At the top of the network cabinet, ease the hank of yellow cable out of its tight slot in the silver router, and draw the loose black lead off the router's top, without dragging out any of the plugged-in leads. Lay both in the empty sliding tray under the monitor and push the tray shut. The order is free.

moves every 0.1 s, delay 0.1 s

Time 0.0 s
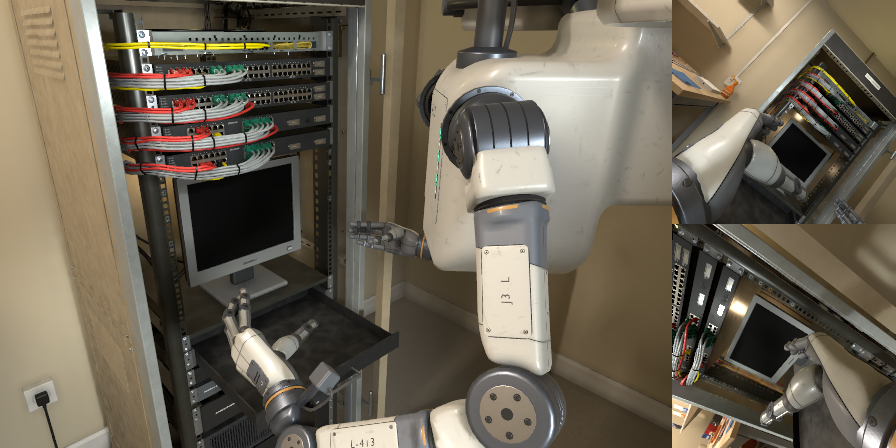C522 R516615517406490467466504594096t515488623i521606624m504606625r487607622l472604602e600571482 L476602407517491598592537488096t515512623i521394624m504394625r487393622l472396602e543585340

hold
R500502500 L500502500
R500507500e500507500 L500507500e500507500
R500513500e501514500 L500513500e500514499
R500519500e501520500 L500519500e500520500
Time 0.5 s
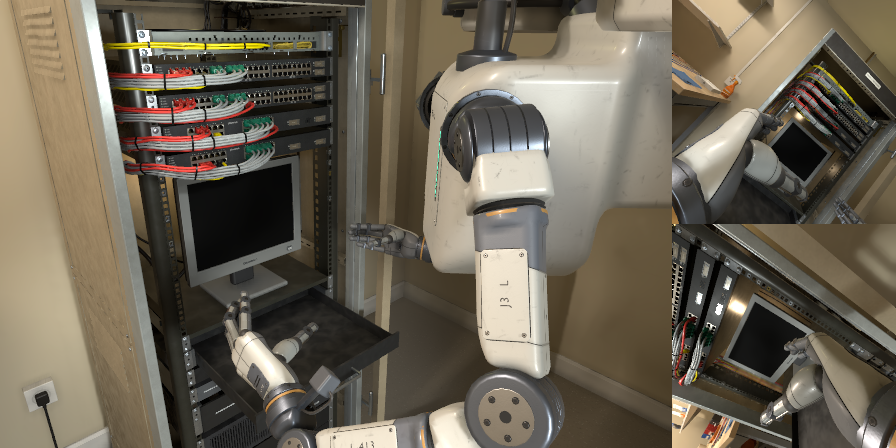C522 R516618517406490467466504594096t515488623i521606624m504606625r487607622l472604602e600574482 L476605407517491598592537488096t515512623i521394624m504394625r487393622l472396602e543588340

R500524500e498523500 L500524500e499522502
R500526500e497524501 L500526500e498523503
R500523500e499522500 L500523500e499521501
R500521500e500520500 L500520500e500520500
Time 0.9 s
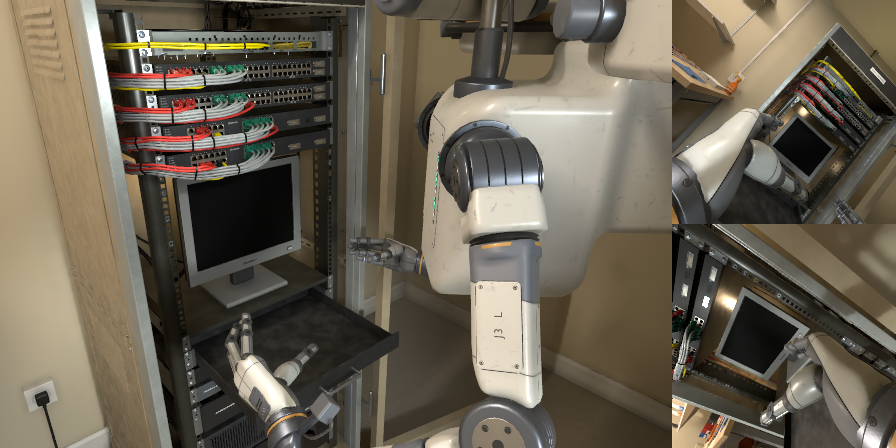C522 R516629517406490467466504594096t515488623i521606624m504606625r487607622l472604602e599584482 L476616407517490598592537488096t515512623i521394624m504394625r487393622l472396602e543598340

R500520500e500520500 L500520500e500520500
R500520500e500520500 L500520500e500520500
R500520500e500520500 L500520500e500520500
R500520500e500520500 L500520500e500520500
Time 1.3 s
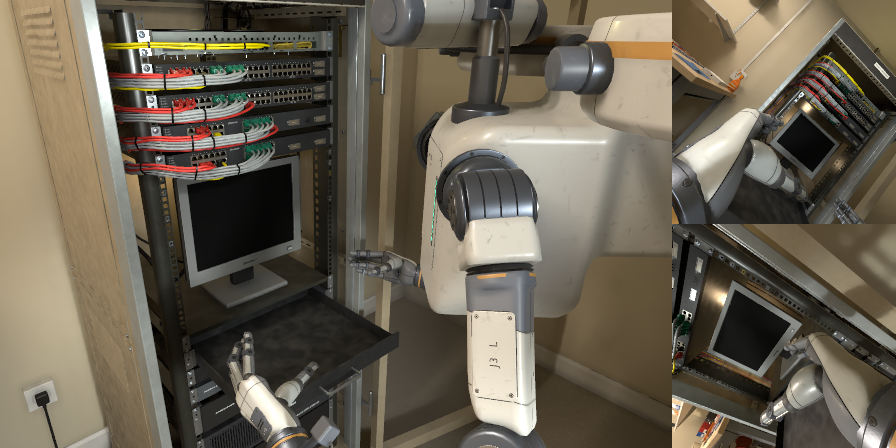C522 R516638517406490467466504594096t515488623i521606624m504606625r487607622l472604602e599592482 L476625407517490598592537488096t515512623i521394624m504394625r487393622l472396602e543607340

R500519500e501519500 L500519500e500520499
R500520500e500520500 L500520500e500520500
R500520500e500520500 L500520500e500520500
R500518500e501519500 L500519500e500520500
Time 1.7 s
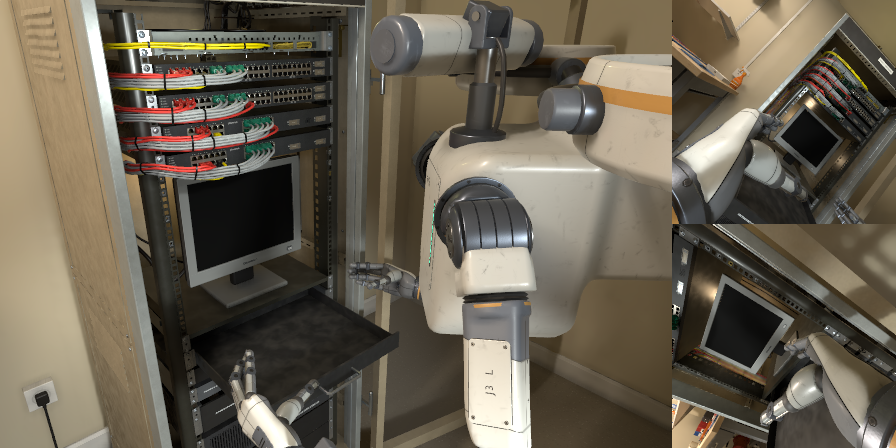C522 R516646517406490467466504594096t515488623i521606624m504606625r487607622l472604602e599601482 L476633407517490598592537488096t515512623i521394624m504394625r487393622l472396602e543615340

R500517500e502518499 L500517500e501519498
R500513500e504515499 L500512500e502517496
R500506500 L500506500
hold
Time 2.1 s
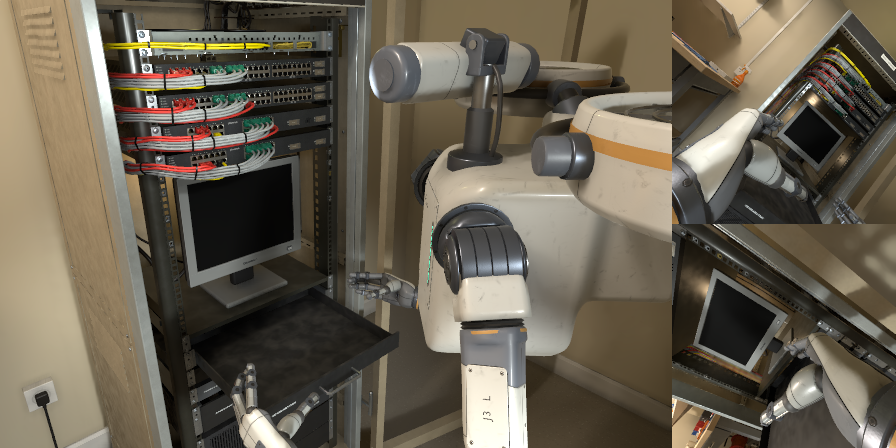C522 R516652516406490467466504594096t515488623i521606624m504606625r487607622l472604602e600607482 L476639407517490598592536488096t515512623i521394624m504394625r487393622l472396602e544622339

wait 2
L500500500
hold
Rt511507502i500505498m500502500
Rt543532499i502515493m500510498r500506498l499501499
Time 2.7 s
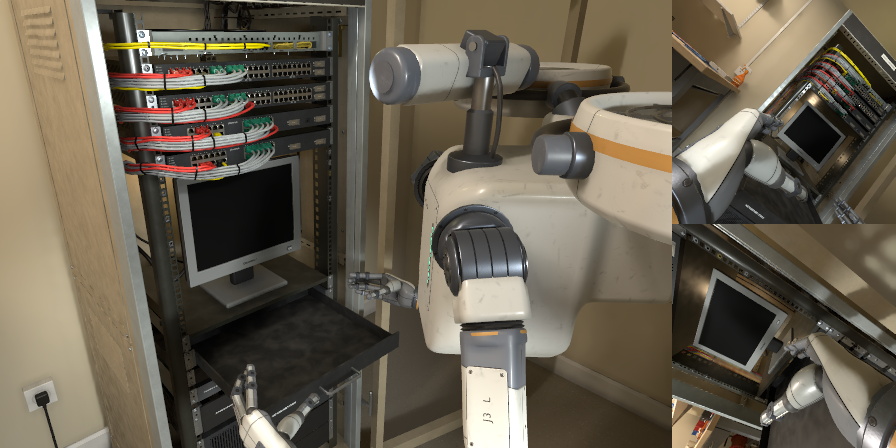C522 R516652516406490467466504594096t518489624i521607624m504607625r487607622l472604602e600607482 L476638407517491598592537488096t515512623i521394624m504394625r487393622l472396602e543622339

Rt559563483i504530481m500524494r498514495l496506496
Rt543584463i505528479m500538483r496527485l492513490
Rt498584454i504522479m500533480r496529481l491515487
Rt482553469i502510489m501515489r497520485l493512488
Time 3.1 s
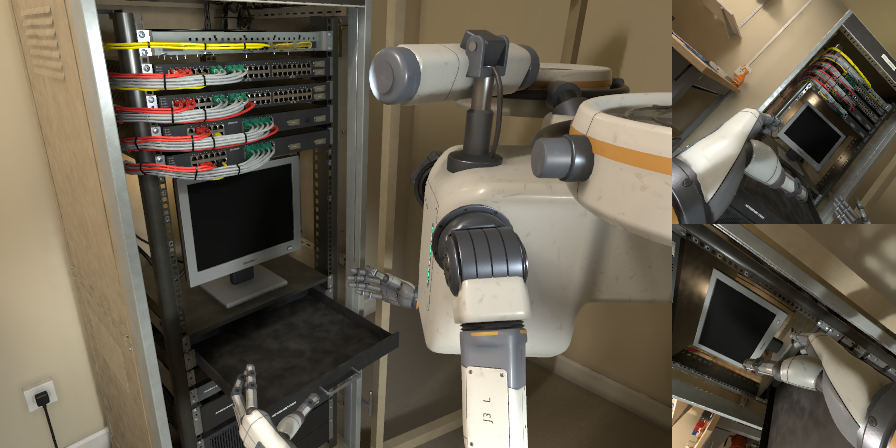C522 R516652517406490467466504594059t581564598i525636606m504641614r485629611l466612597e600607482 L476639407517491598592537488096t515512623i521394624m504394625r487393622l472396602e543622339

Rt484522487i501504496m501507493l496507492
Rt491505498m500499501l497504495
Rt494496507i502493507m500467519r501481513l499499500
Rt489488514i502484513m500411511r504429518l503467515
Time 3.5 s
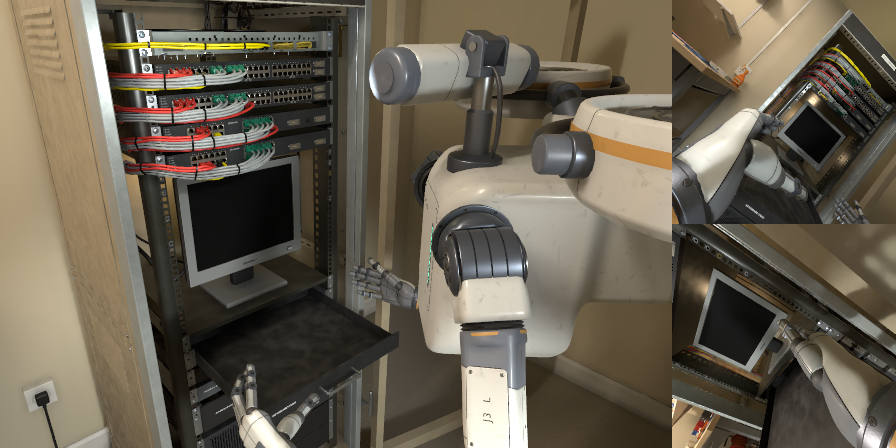C522 R516652517406490467466504594029t559600577i527641600m504648607r483642601l461619590e600607482 L476639407517491598592537488096t515512623i521394624m504394625r487393622l472396602e543622339

Rt483482515i502478516m501397467r507400483l513428500
Rt479485511i501484510m501434439r506423447l516426465
Rt484490504i501489506m501480452r503469444l506458450
Rt492496500i500490505
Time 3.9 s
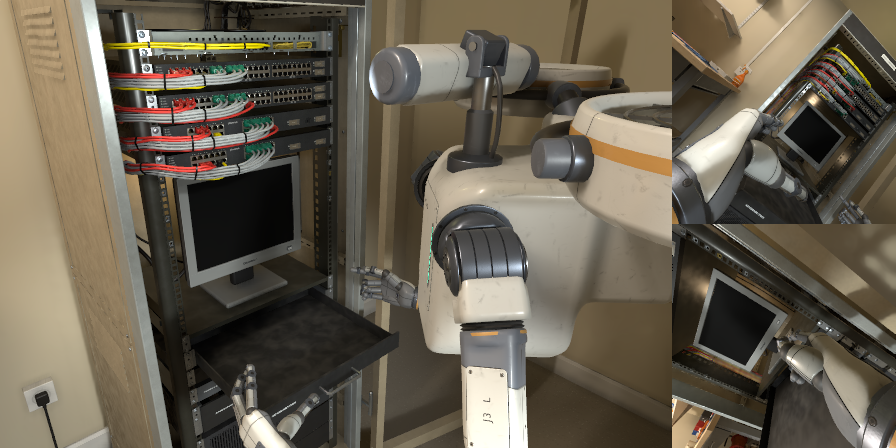C522 R516652516406490467466504594000t537582594i529618617m505540574r490537577l473537577e600607482 L476639406517491598592537488096t515512623i521394624m504394625r487393622l472396602e543622339

Rt498497500m500500495r500501491l503501489
Rt500498501r500501497l501501496
Rt500498501e501497508
Re501493517
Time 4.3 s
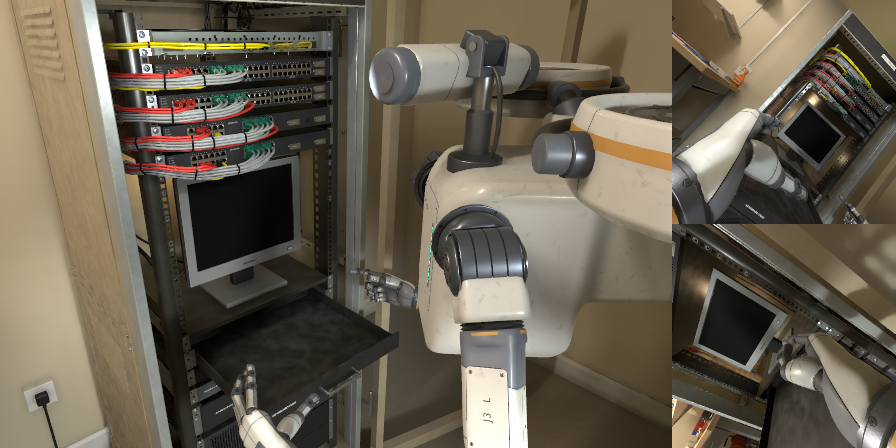C522 R516652517406490467466504594000t533579595i529610622m505540564r490538559l478537555e600607483 L476639407517491598592537488096t515512623i521394624m504394625r487393622l472396602e543622339

Re500491522
Re498490524
R501500500e496491525
Re494491526
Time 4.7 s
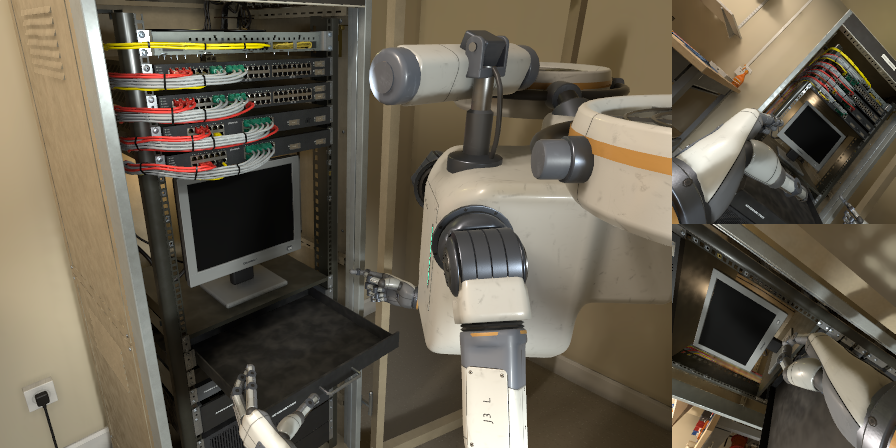C522 R516651516406490467466504594000t533578595i529610622m505540564r490538559l478538554e599603493 L476639406517491598592536488096t515512623i521394624m504394625r487393622l472396602e543622339

R498498501500502501500e495493518
R493491502500505502500
R487482504501508504500
R482474506502511506500
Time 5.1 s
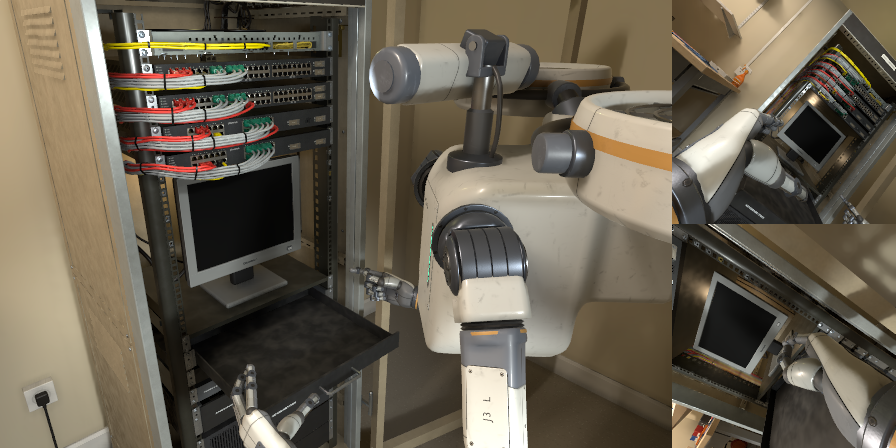C522 R514649517405488471471503596000t533578595i529610622m505540564r490538559l478538554e599601496 L476639407517491598592537488096t515512623i521394624m504394625r487393622l472396602e543622340

R479470508502514507500
R477467509502516507500
R477465509502516507500
R477463509502516507500
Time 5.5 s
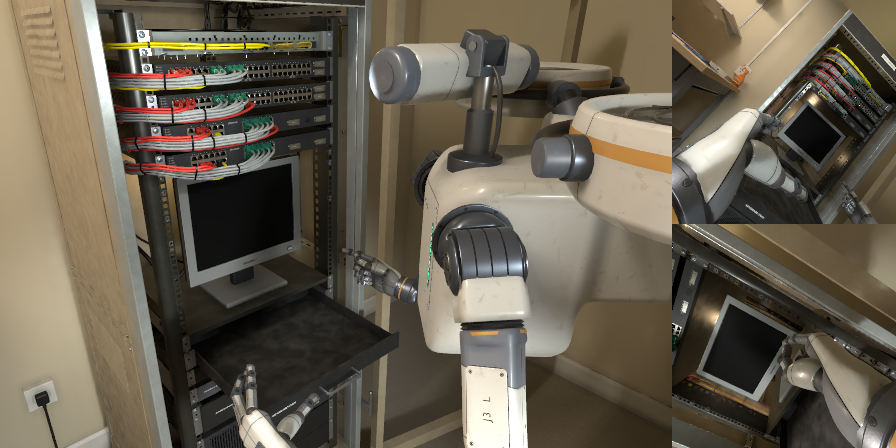C522 R504635521403478491491498600000t533578595i529610622m505540564r490538559l478538554e599606486 L476639407517491598592537488096t515512623i521394624m504394625r487393622l472396602e543622340

R478462509502516508500e489521477
R478461509501516508500e485520490
R479460509501515508500e481519500
R480459509501515507500e477518507
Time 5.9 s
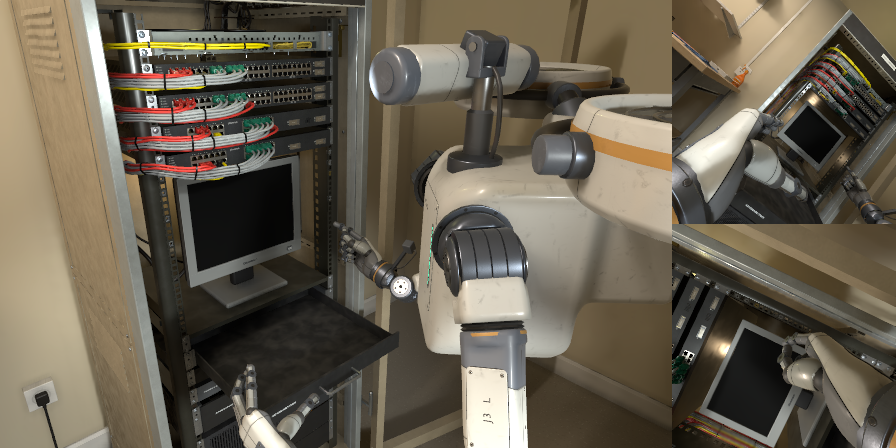C522 R495618526407467514515497599000t533578595i529610622m505540564r490538559l478538554e593615481 L476639407517491598592537488096t515512623i521394624m504394625r487393622l472396602e544622339

R481457509500516507500e473518511
R482454510499516507500e466522506
R484452510498516507500e461523503
R487449509498515506500e455521504
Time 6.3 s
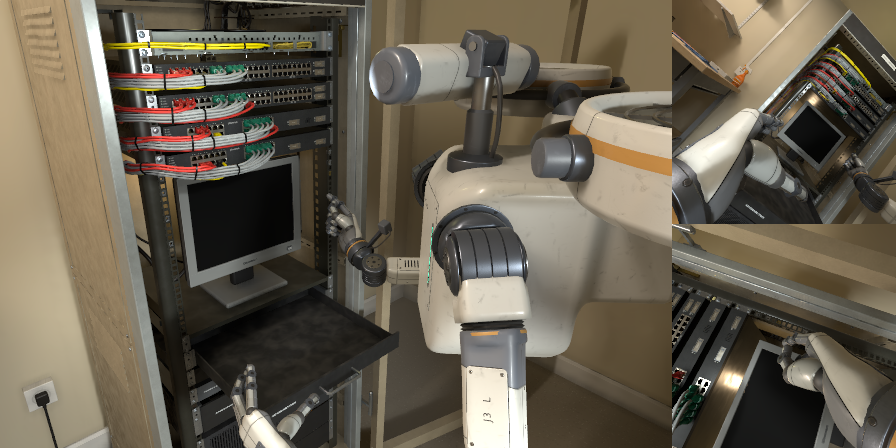C522 R487598531416457534538501593000t533578595i529610622m505540564r490538559l478538554e579624483 L476639407517491598592537488096t515512623i521394624m504394625r487393622l472396602e544622339

R489448508497514505500e450519503
R491449507495513504500e444517500
R493448506494512504500
R496447505493510503500
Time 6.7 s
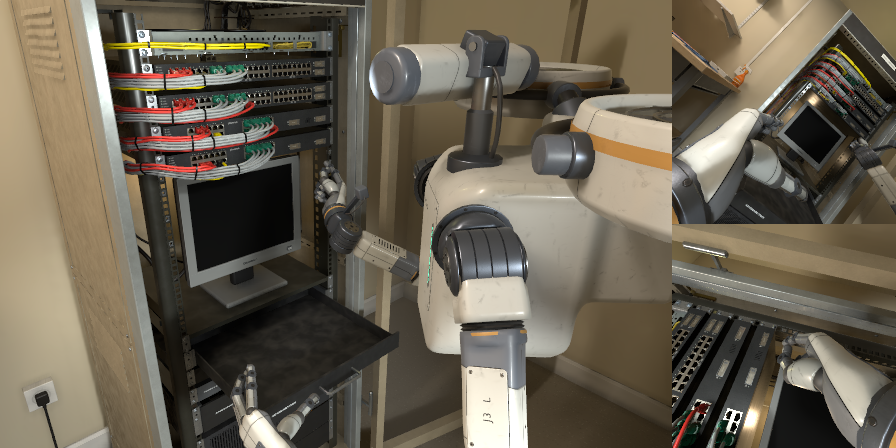C522 R483573535430454555557512581000t533578595i529610622m505540564r490538559l478538554e555631483 L476639407517491598592537488096t515512623i521394624m504394625r487393622l472396602e544622339

R498445504492508503500
R499445503490506502500e421484507
R499447502489503501500e421472510
R501447501488499500500e424460513
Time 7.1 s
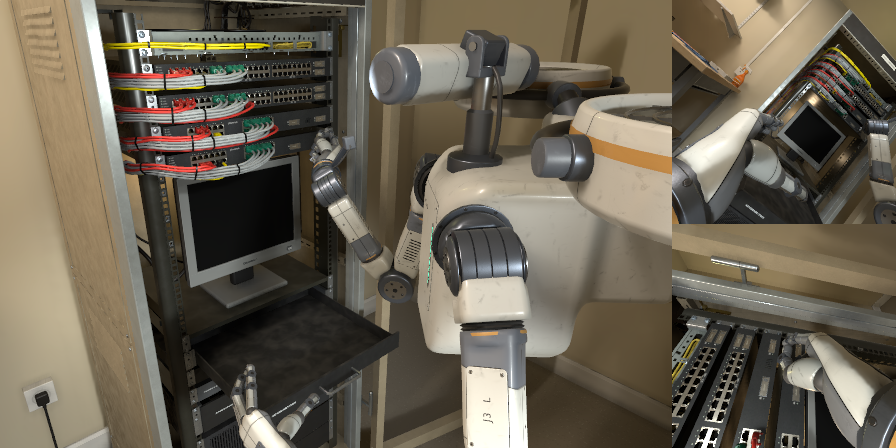C522 R482553537437460567563524574000t533578595i529610622m505540564r490538559l478538554e521625485 L476639407517491598592536488096t515512623i521394624m504394625r487393622l472396602e543622339

R503448500488497500500e428448511
R504452499487494500500e437439506
R504456498487490499500
R504460498488488498500
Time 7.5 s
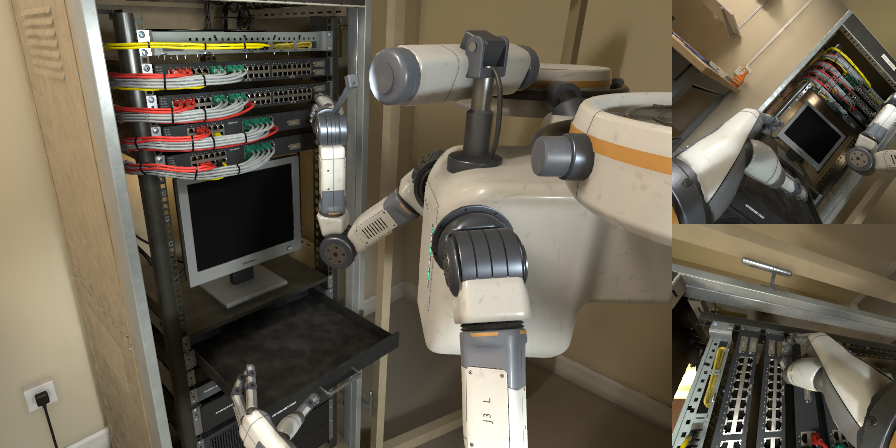C522 R483532537433474569559538571000t533578595i529610622m505540564r490538559l478538554e493599488 L476639406517490598592536488096t515512623i521394624m504394625r487393622l472396602e543622340

R503464499489487498500
R503467500490487498500
R503469500490487498500
R503472501490486498500e494439492
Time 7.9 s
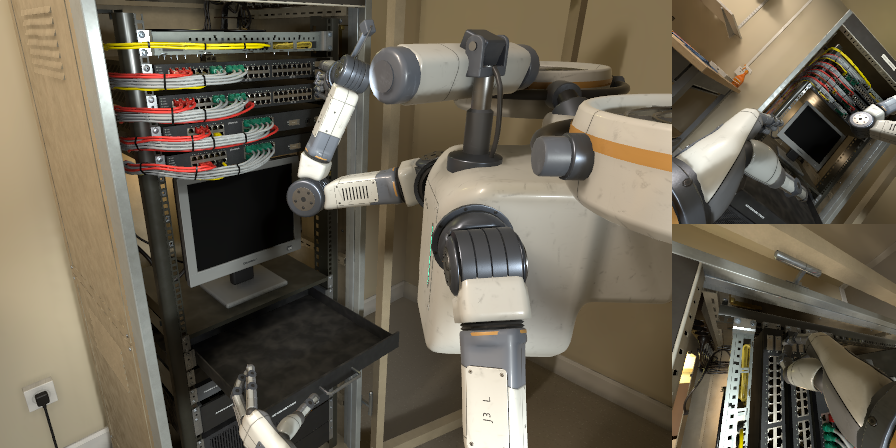C522 R484517536419488558546549574000t533578595i529610622m505540564r490538559l478538554e484571487 L476639407517490598592537488096t515512623i521394624m504394625r487393622l472396602e543622340

R504473502490486499500e496440480
R504475501491487499500e502442477
R504478501493488498500e507449480
R503484501495491499500e510461487
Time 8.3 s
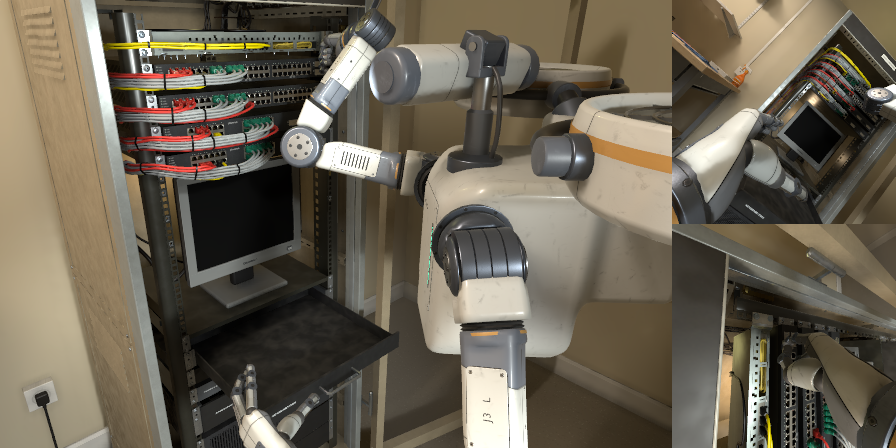C522 R485507536409497541532558575000t533578595i529610622m505540564r490538559l478538554e485546479 L476639406517490598592537488096t515512623i521394624m504394625r487393622l472396602e543622340

R502489501496494500500e507476492
R501495500e504489497
hold
R500500500
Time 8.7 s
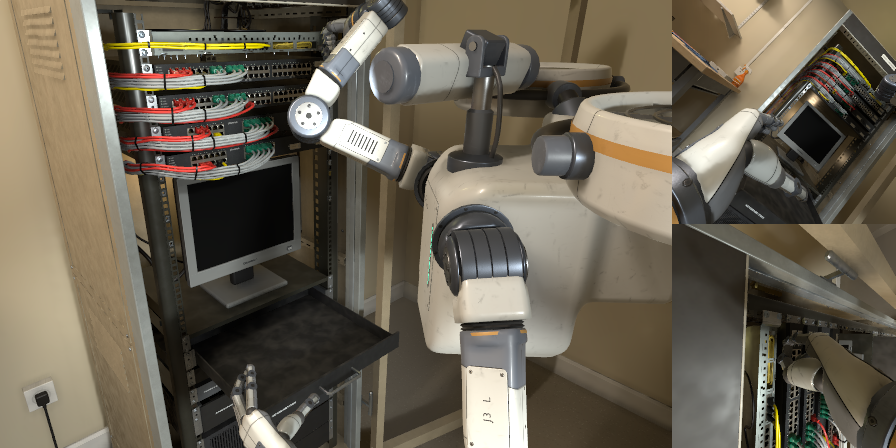C522 R485503536406500534526562574000t533578595i529610622m505540564r490538559l478538554e487539477 L476639407517491598592537488096t515512623i521394624m504394625r487393622l472396602e543622339

hold
R499500501
R496499502500503500500
R494498503500506500500
R492498504501507500500
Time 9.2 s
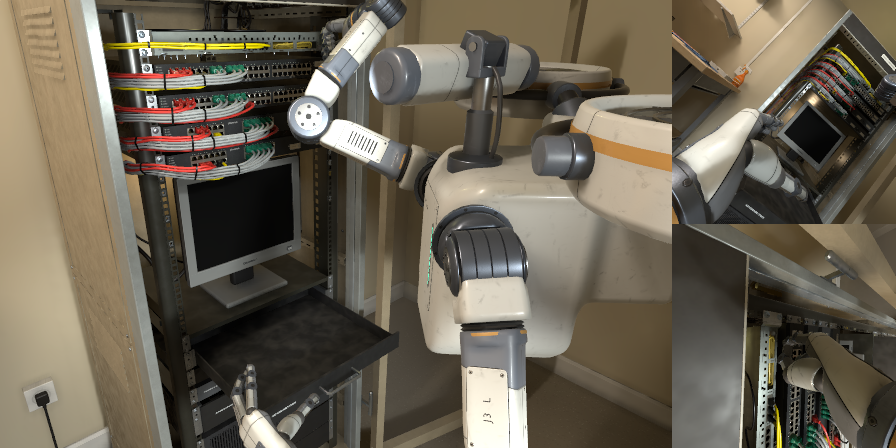C522 R484503537407500537529562573000t533578595i529610622m505540564r490538559l478538554e486541477 L476639407517491598592537488096t515512623i521394624m504394625r487393622l472396602e543622339

R492498504501507500500
R492498504500507500500
R492498504500507500500
R492498504500507500500
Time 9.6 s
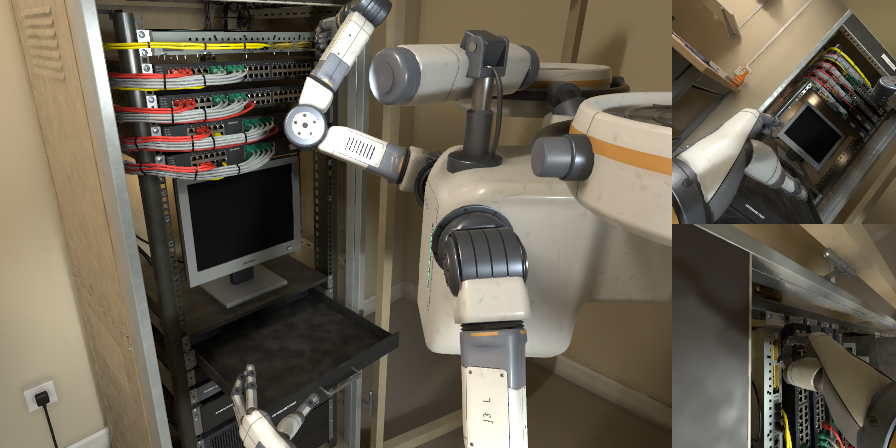C522 R481502539411500546536561570000t533578595i529610622m505540564r490538559l478538554e485545476 L476639407517491598592537488096t515512623i521394624m504394625r487393622l472396602e543622339

R492498504500507500500
R492498504500507500500
R493498504500507500500
R495498504500506500500
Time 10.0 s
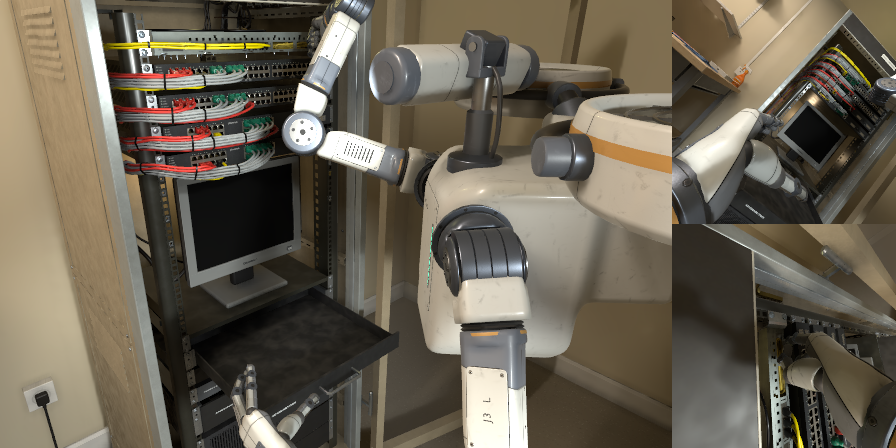C522 R477501541417500556545561565000t533578595i529610622m505540564r490538559l478538554e484547476 L476639407517491598592537488096t515512623i521394624m504394625r487393622l472396602e543622339

R497499504500504500500
R497500504500503500500
R497500504500503500500
R497500503500503500500
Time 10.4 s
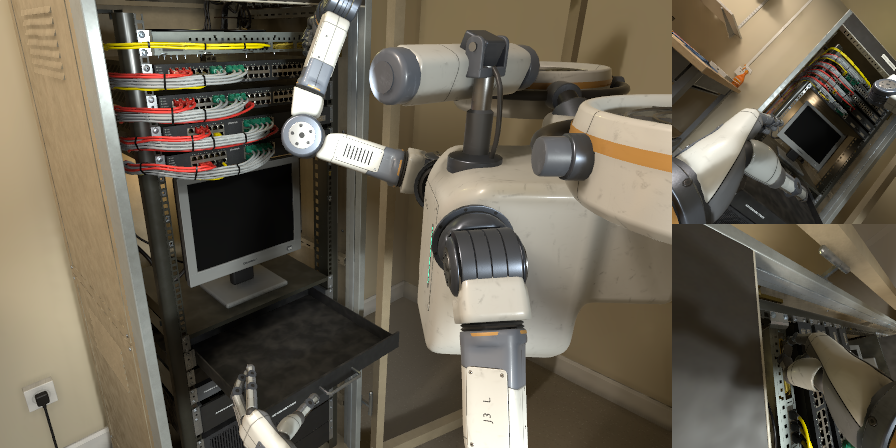C522 R476501543420500561548561563000t533578595i529610622m505540564r490538559l478538554e484548477 L476639407517491598592537488096t515512623i521394624m504394625r487393622l472396602e543622339

R498500503500503500500
R500500505
R501500507500502500500
R503500508
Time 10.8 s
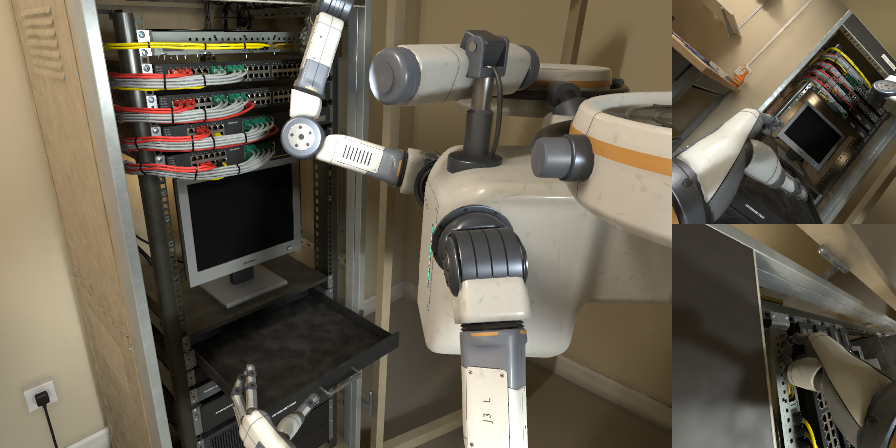C522 R476501545423500564551561561000t533578595i529610622m505540564r490538559l478538554e484548478 L476639407517491598592537488096t515512623i521394624m504394625r487393622l472396602e543622339

R503500508
R501500508
R498500508
R496500508i500501499
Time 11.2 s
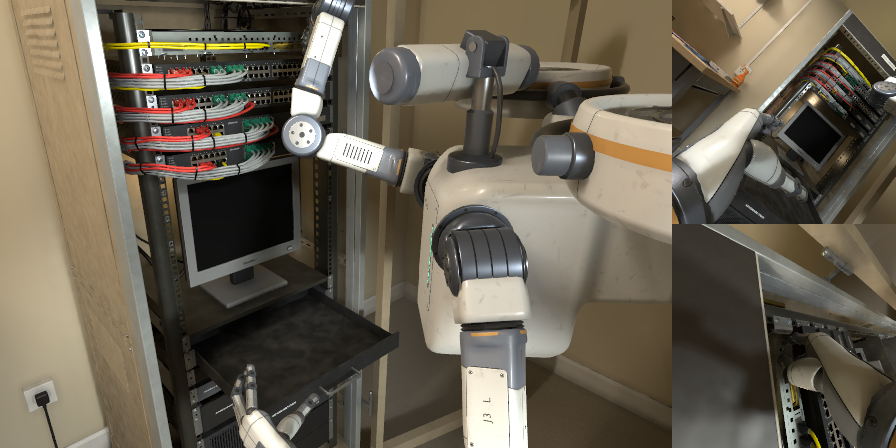C522 R476501548423500564551561560000t533578595i529610622m505540564r490538559l478538554e484548479 L476639406517491598592537488096t515512623i521394624m504394625r487393622l472396602e543622339

R495500507
R495499507
R495500506500499500500i501499500
R496500504500498500500
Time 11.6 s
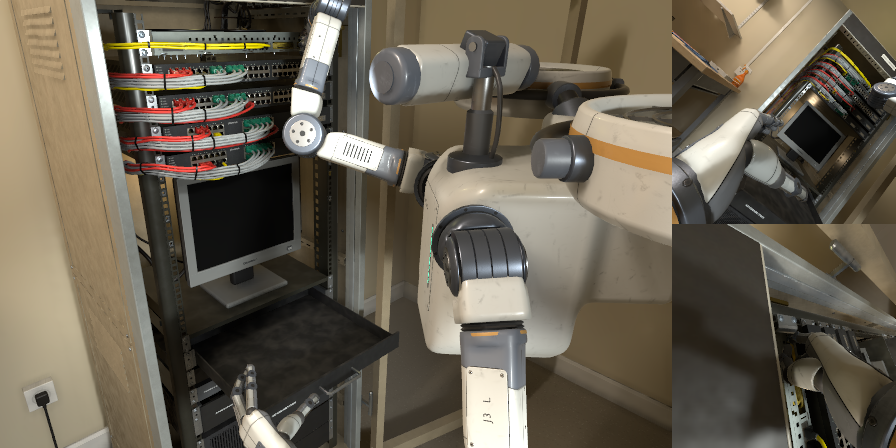C522 R474501551423500564551561560000t533578595i528611621m505540564r490538559l478538554e484548481 L476639406517491598592537488096t515512623i521394624m504394625r487393622l472396602e543622339

R498500503500497500500
R499500502501497500500i501498501
R500499500501497500500
R500499498501497500500i502498501
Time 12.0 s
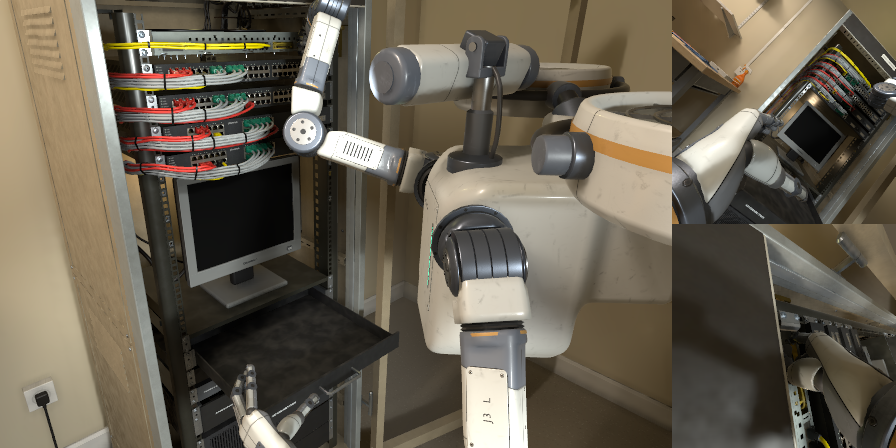C522 R474501552421500562549562562000t533578595i528611621m505540564r490538559l478538554e484547481 L476639407517491598592537488096t515512623i521394624m504394625r487393622l472396602e543622339

R499499498500496499500
R499499498500496499500i503497502
R499499498501496500500
R499499498501497500500i502495502
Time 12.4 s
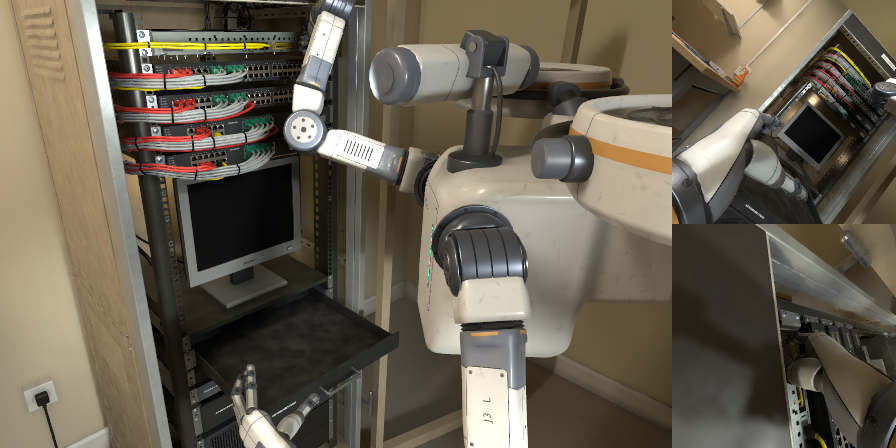C522 R474501551419500558546562564000t533578595i528613621m505540564r490538559l478538554e485546480 L476639407517491598592537488096t515512623i521394624m504394625r487393622l472396602e543622339

R499499498501497499500
R499499498501497499500i502494502
R499499497501496499500
hold
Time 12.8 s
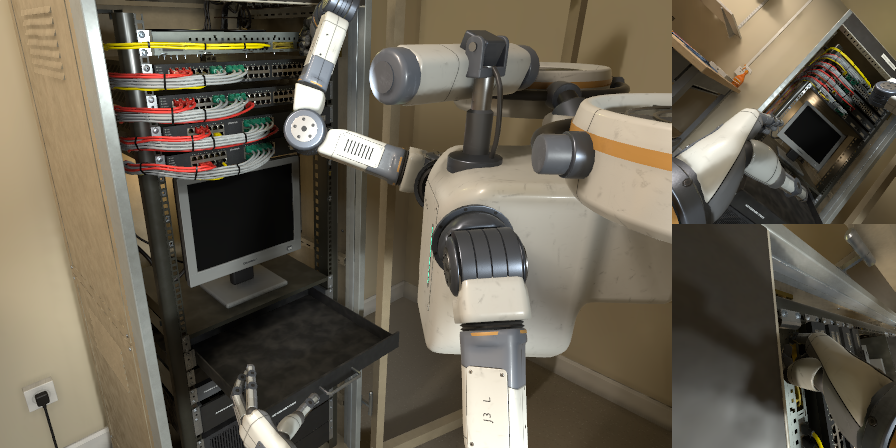C522 R474501550416500555543562566000t533578595i529612621m505540564r490538559l478538554e485546480 L476639407517491598592537488096t515512623i521394624m504394625r487393622l472396602e543622339

R499499498501497500500
R499499498501496500500i502494502
R499499497500496499500
R499499497500497499500i502493502
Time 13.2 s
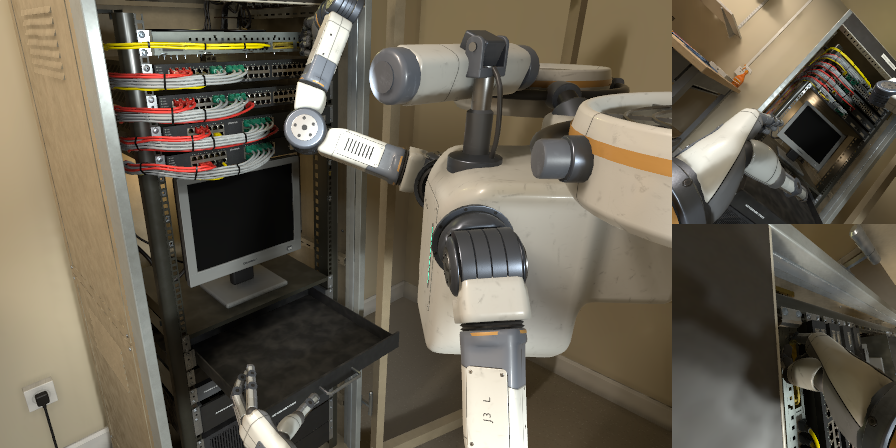C522 R473501549414499550539562568000t533578595i529611621m505540564r490538559l478538554e485545480 L476639407517491598592537488096t515512623i521394624m504394625r487393622l472396602e543622339

R499498497501498499500
R499498497
R499498497
R499499496501501499500
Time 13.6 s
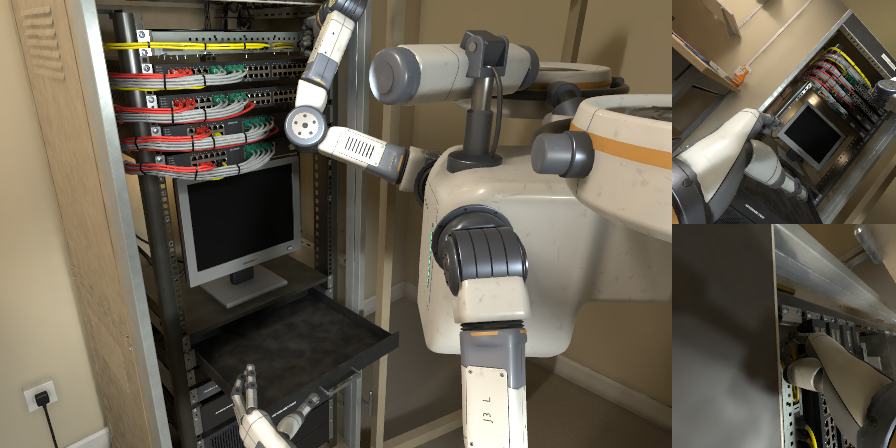C522 R473501548412500548538562569000t533578595i529610621m505540564r490538559l478538554e485545479 L476639407517491598592537488096t515512623i521394624m504394625r487393622l472396602e543622339

R499499496501502499500
R499498496501503500500
R500499496501503500500
R500499496501503499500
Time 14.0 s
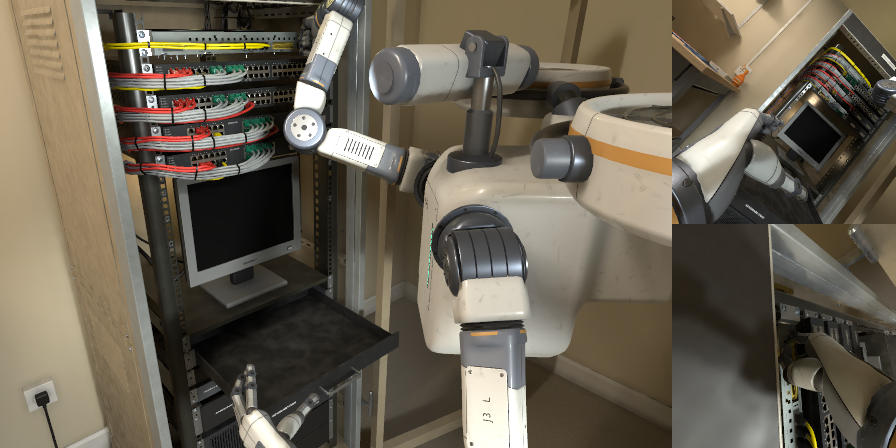C522 R473501547414499551540562568000t533578595i529610621m505540564r490538559l478538554e484546478 L476639407517491598592537488096t515512623i521394624m504394625r487393622l472396602e543622339

R499499497500503499500
R499499497500503499500
R500499496501503499500
R501499496501503500500
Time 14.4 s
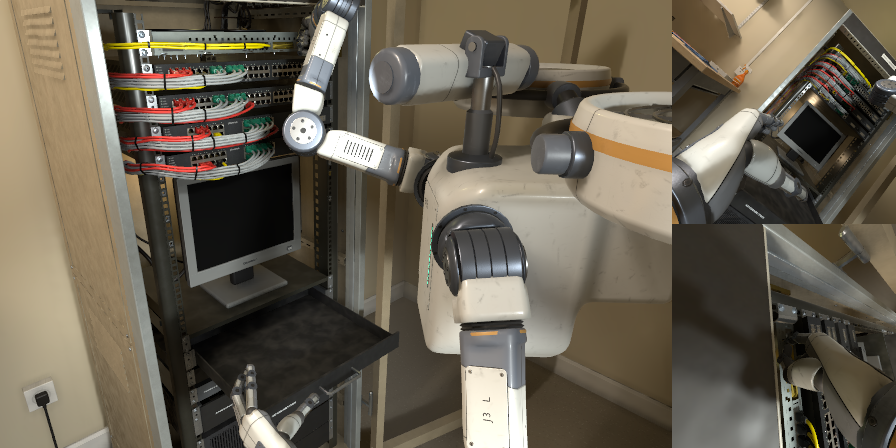C522 R473501546416500555543562566000t533578595i529609622m505540564r490538559l478538554e484547477 L476639407517491598592537488096t515512623i521394624m504394625r487393622l472396602e543622339

R502499496500503500500i501497501
R502499496500503500500
R502499496501503499500
R502500497501503499500i501498501
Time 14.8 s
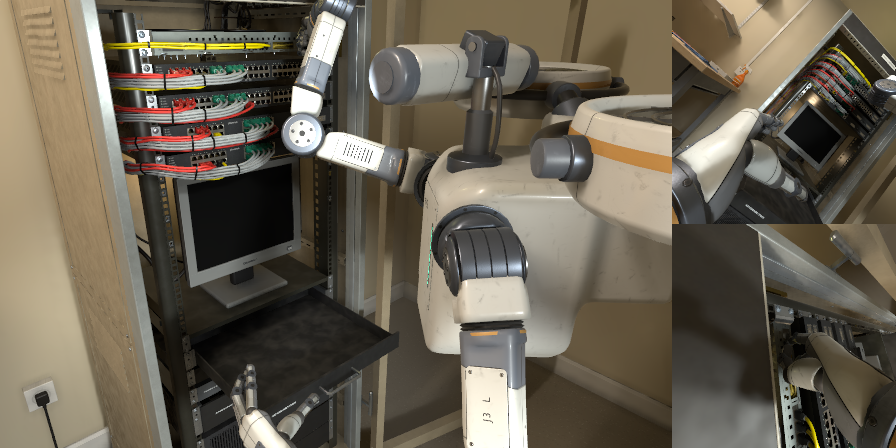C522 R473501545419500558546562564000t533578595i529608622m505540564r490538559l478538554e484548477 L476639407517491598592537488096t515512623i521394624m504394625r487393622l472396602e543622339

R504500498500503500500 L500500500
R506499501500503500500
R507500505500503499500i501500500
R507501509500503499500i500502499
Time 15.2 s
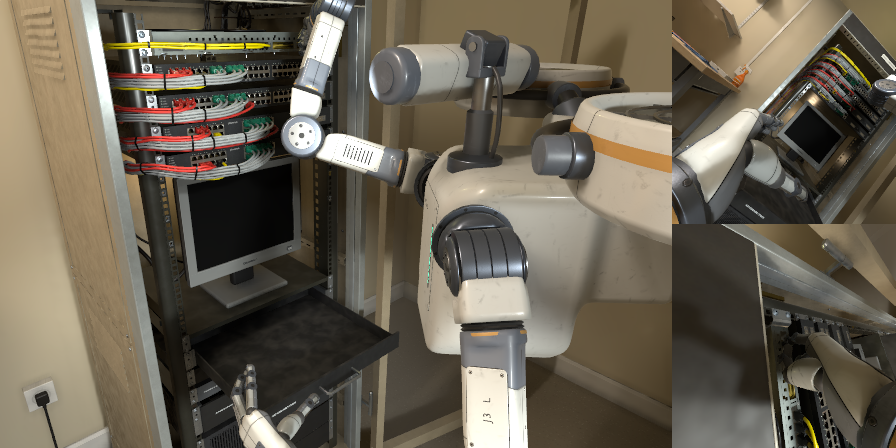C522 R476501545422500562549561562000t533578595i530607623m505540564r490538559l478538554e484548477 L476639407517491598592537488096t515512623i521394624m504394625r487393622l472396602e543622339

R507501508500502500500i499503499
R504500504
hold
hold
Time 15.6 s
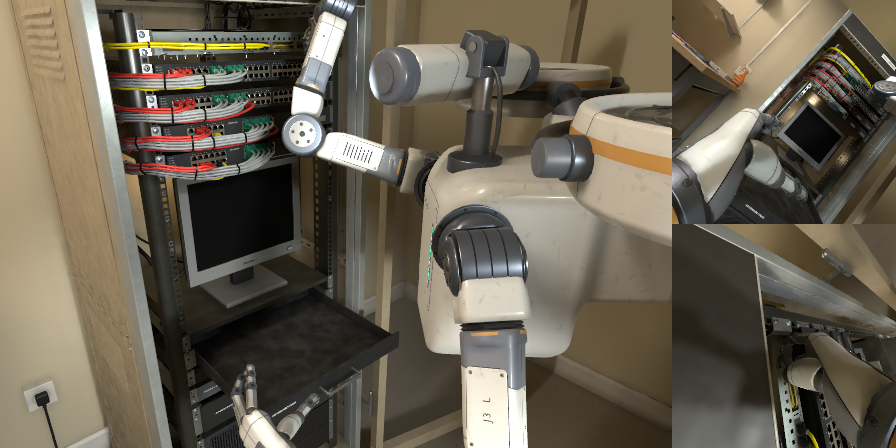C522 R478501547423500564550561561000t533578595i529610622m505540564r490538559l478538554e484547478 L476639407517491598592537488096t515512623i521394624m504394625r487393622l472396602e543622339

R498500504
R495500506
R494500507
R494500507
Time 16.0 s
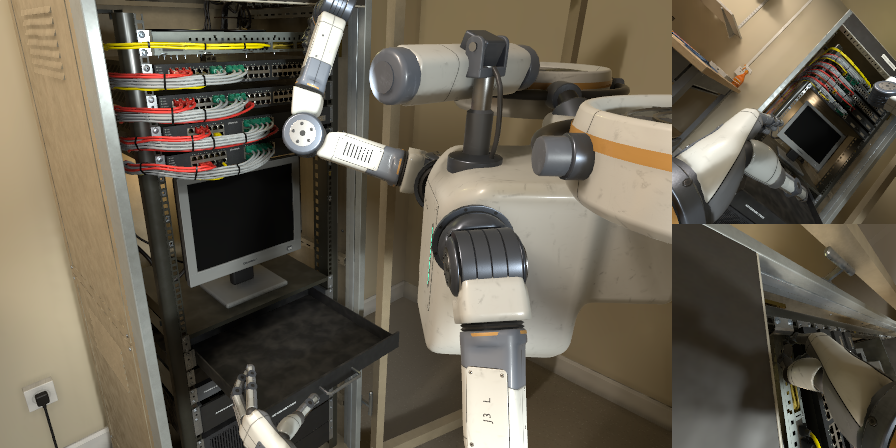C522 R476501549423500564550561561000t533578595i528610621m505540564r490538559l478538554e484548479 L476639407517491598592537488096t515512623i521394624m504394625r487393622l472396602e543622339

R494500507
R495500507
R496499504i501499500
R497499502501498500500e501499505
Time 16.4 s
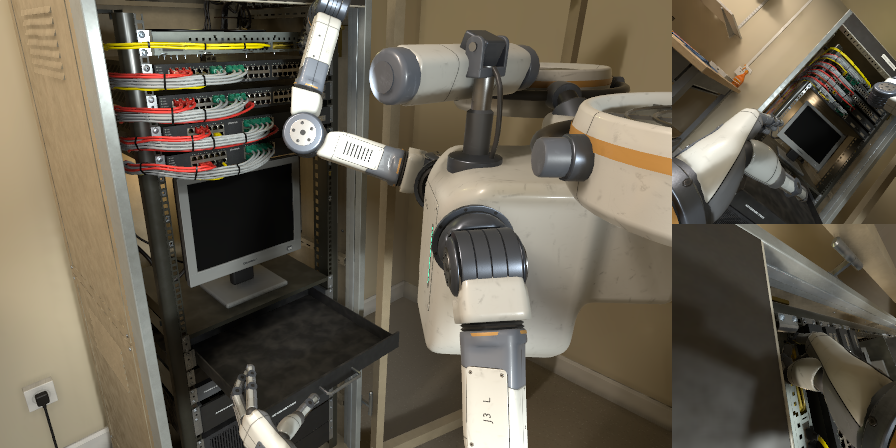C522 R474501552423500564550562560000t533578595i527611621m505540564r490538559l478538554e484548480 L476639407517491598592537488096t515512623i521394624m504394625r487393622l472396602e543622339

R499499500501497500500
R500499499501497500500i502497501
R500499498500496499500
R500499498500496499500i503497501
